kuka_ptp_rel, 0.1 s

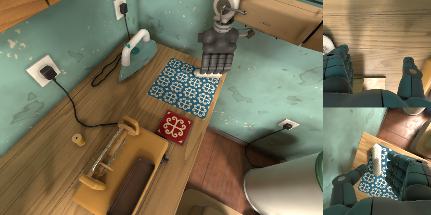R joints 17 47 64 -147 91 54, 442 -651 98, -11 -17 -98, -38 92 -12, 57, tips 0 -43 180, 43 40 183, 14 40 183, -14 40 183, -43 40 183. L joints 51 11 30 14 -79 92, 662 243 77, 1 0 -100, 0 -100 0, 156, tips 0 97 180, 43 -93 183, 14 -93 183, -14 -93 183, -43 -93 183. Torso joints 678. Camera 443 -73 558, 17 -48 -86, -89 -44 7

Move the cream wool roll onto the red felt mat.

R: PTP_REL {A1 0.20, A2 -0.56, A3 -1.87, A4 -0.49, A5 -1.49, A6 -1.04}
R: GRIP(57.9)
